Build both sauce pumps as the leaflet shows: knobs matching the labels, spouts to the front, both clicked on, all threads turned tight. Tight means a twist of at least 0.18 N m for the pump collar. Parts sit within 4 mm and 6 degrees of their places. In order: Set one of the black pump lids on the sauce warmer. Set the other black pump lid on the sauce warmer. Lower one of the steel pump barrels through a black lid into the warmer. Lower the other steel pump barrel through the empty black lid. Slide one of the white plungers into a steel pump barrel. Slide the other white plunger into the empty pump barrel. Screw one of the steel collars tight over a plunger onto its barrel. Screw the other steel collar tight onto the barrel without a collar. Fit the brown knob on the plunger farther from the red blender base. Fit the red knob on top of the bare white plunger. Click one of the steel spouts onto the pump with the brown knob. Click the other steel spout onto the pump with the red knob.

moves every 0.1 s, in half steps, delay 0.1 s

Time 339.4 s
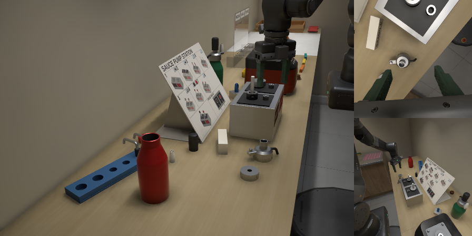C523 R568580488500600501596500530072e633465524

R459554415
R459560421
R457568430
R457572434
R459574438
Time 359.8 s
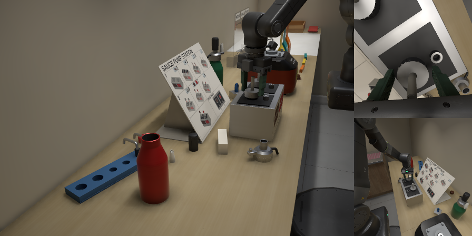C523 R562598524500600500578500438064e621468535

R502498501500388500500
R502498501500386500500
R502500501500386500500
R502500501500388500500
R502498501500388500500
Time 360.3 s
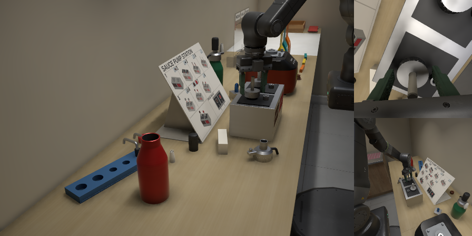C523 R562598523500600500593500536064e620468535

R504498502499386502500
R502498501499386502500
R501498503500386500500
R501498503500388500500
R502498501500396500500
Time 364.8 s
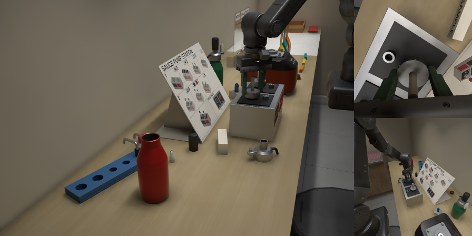C523 R562598524500600500401500486051e620468535

R503500499499614502500
R502500501499614502500
R502500501499606502513
R502500501499568502500
hold
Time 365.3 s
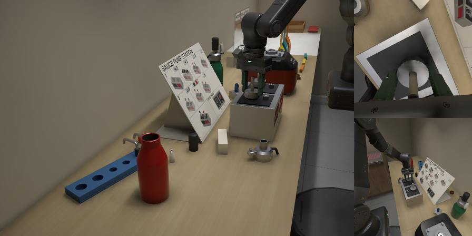C523 R562598524500600500433500575051e620468535

hold
hold
R502498501
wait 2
R502498501500456500500
R502498501500412500500
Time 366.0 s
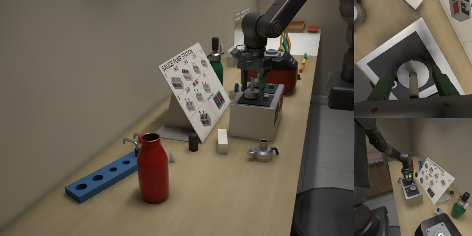C523 R562598524500600500437500577064e620468535

R502500501500394500500
R502500501500394500500
R502498501500394500500
R502498501500392500500
R502498501500392500500
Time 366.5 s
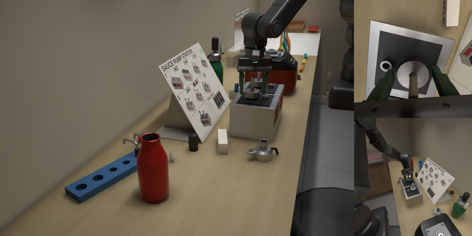C523 R562598523500600500400500499064e620468535

R502498501500392500500
R504498502500392500500
R504498502500394500500
R501500503500394500500
R501500503500392500500
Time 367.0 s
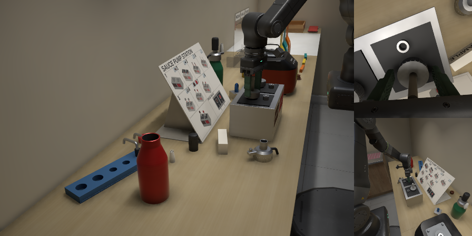C523 R562598523500600500446500416064e620468535

R502498501500392500500
R502498501500392500500
R502498501500392500500
R502500501500394500500
R502498501500394500500
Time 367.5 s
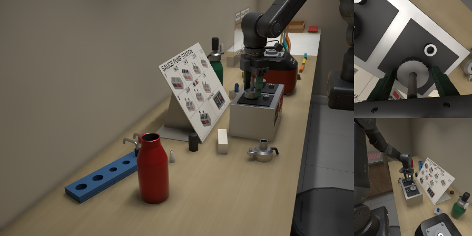C523 R562598524500600500542500409064e620468535

R502498501500400500500
R502498501499436502500
R504500502499476502500
hold
R502498501500500500460
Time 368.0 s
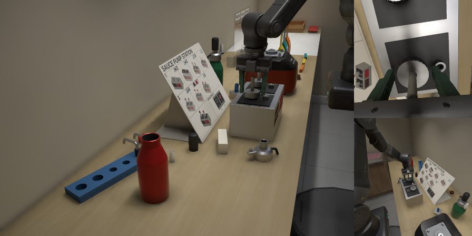C523 R562598523500600500589500455064e620468535

R502498501500500500460
R502498501500500500460
R502498501500502500460
R502498501500502500490
R502498501500500500490
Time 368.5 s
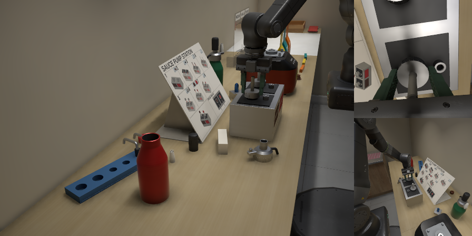C523 R562598523500600500589500455051e620468535

R502498501500500500490
hold
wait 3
R504498502500542500500
R504498502500584500500
R504498502500600500500
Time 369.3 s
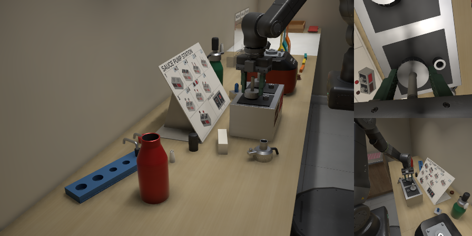C523 R562598523500600500578500437051e620468535

R504498502500602500500
R504498502500602500500
R504498502500602500500
R504498502500604500500
R504498502500604500500
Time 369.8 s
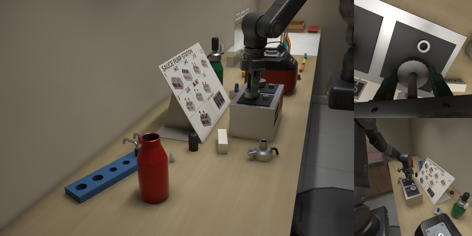C523 R562598524500600500496500400051e620468535

R502498501500602500500
R502498501500602500500
R502498501500602500500
R502498501500604500500
R502500501499604502500
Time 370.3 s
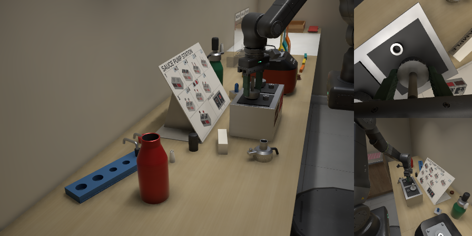C523 R562598524500600500417500445051e620468535

R502500501499602502500
R502500501499602502500
R502500501499596502500
R502500501499562502500
hold
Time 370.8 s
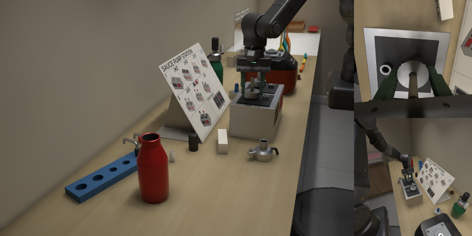C523 R562598524500600500405500530051e620468535

hold
hold
R504498500500504500515
hold
hold
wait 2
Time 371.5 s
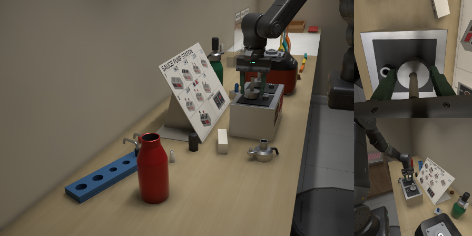C523 R562598524500600500406500534066e620468534

hold
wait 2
R502480501
R502460501
R502442501
R501430503
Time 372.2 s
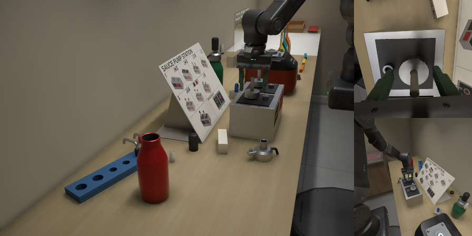C523 R562593524500600500406500535066e624465537

R495424511498500504500
R489424526499502506500
R476432548498504513500
R462442568496504518497
R455448582494506521500
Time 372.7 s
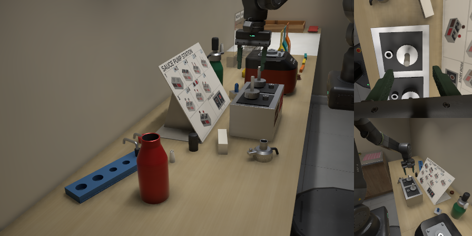C523 R558574531493600499407494536066e634458546

R451450585491506522500
R450454587489506522500
R450460587486506520500
R448464588485506517500
R446470587483504516500
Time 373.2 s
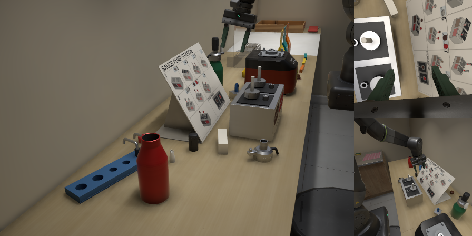C523 R546563551476597490411482542063e637456555

R443478588482504513500
R441482587480504513497
R440488586479502510500
R440492586480502508500
R440496584479502507500
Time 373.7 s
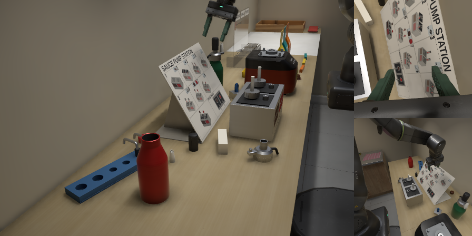C523 R530558574464590475415480548063e629459567

R440498584479502507500
R442498585478500505500
R443496583477500502500
R442496585478500500500
R441502583476500499500
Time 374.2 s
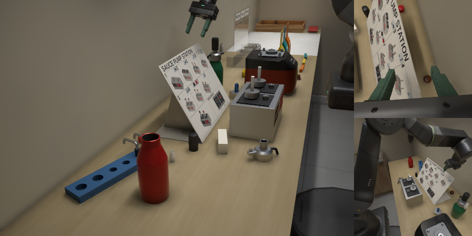C523 R513557597461582458416487552060e613471583

R446518574476500499500
R451538563479498498497
R464560542486498497497
R474578521492500498497
R487584500496500500500
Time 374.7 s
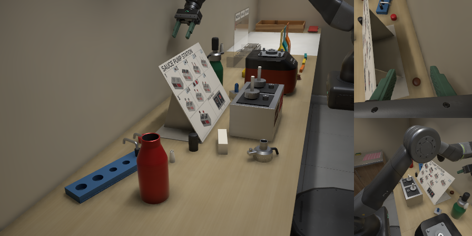C523 R500565615463573443415499553057e597493600

R493584492
R496584489
R497584487
R498584486
R497584487
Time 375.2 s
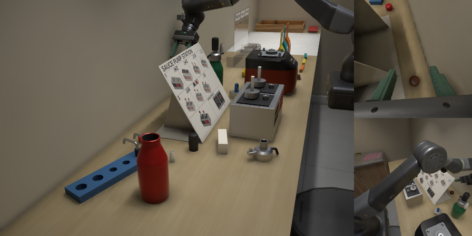C523 R497588614464572441415500553057e590505603

R497584487
R499584488
R499582488
R498578490
R497562492
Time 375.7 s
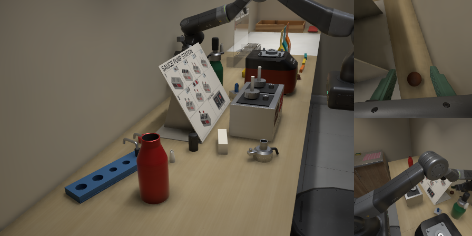C523 R496611611464572441415500553057e584517604

R498542495
R500520496
hold
hold
hold
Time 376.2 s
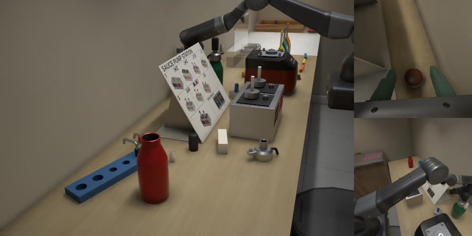C523 R495621610463572441415500553057e582523604

hold
hold
R501498498
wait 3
R502510496
R501526494
R499538493
R498542495500502500500
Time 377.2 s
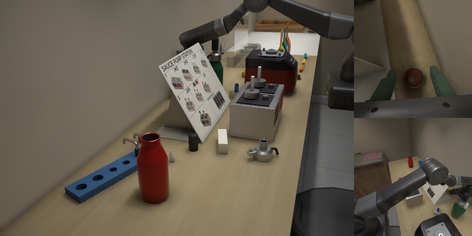C523 R495625609463572441415500553057e581525604

R500536496
R502524496
R502510496
hold
hold
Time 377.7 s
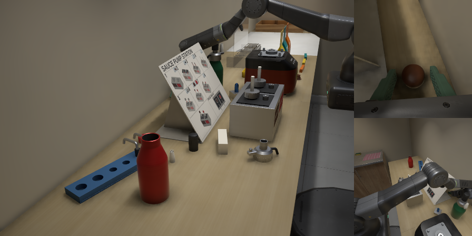C523 R494632608463572441416500554057e579531604

R502498501500500500460
R502500501500500500460
R501500498502500501460
R501498498
R501496498500500500460
R503498499500500500463
